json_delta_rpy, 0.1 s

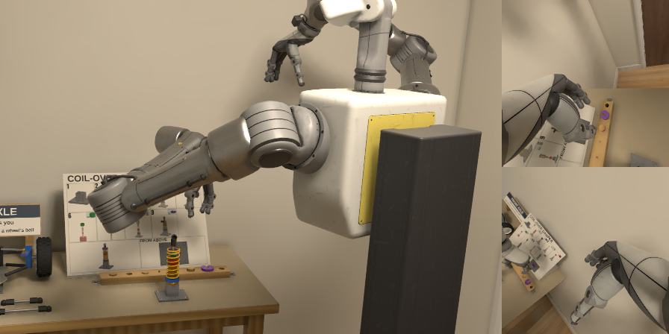R 525 -204 583, 0 0 -100, 100 0 0, 104, tips 9 -10 133, 25 112 135, 7 113 135, -11 113 131. L 599 15 213, -1 1 -100, -31 95 1, 45, tips 14 -20 134, 26 -81 135, 7 -82 136, -11 -43 71. Base. Camera -839 1092 734, 74 -64 -21, -65 -76 6

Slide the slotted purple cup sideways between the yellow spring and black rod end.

{"left": {"position": {"x": 6.2, "y": -15.2, "z": -11.6}, "rotation": {"roll": 0.0, "pitch": 0.0, "yaw": -5.9}}}
